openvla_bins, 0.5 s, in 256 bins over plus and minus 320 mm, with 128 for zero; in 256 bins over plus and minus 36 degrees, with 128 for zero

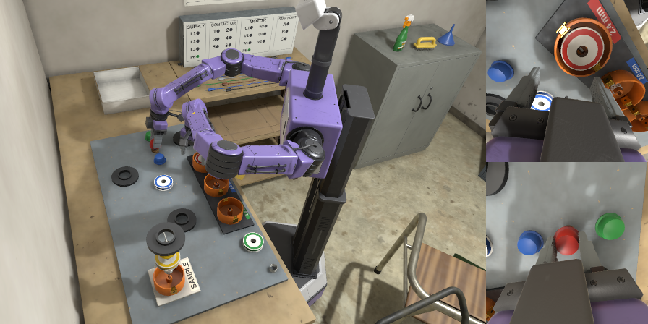R -357 -83 1532, -25 75 62, -37 -66 65, 38. L -187 -23 1445, -9 73 68, 86 41 -32, 86. Base. Camera 1078, 9 -73 -68

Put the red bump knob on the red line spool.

172 127 105 128 128 128 0 93 152 114 134 82 86 232 128 128 128
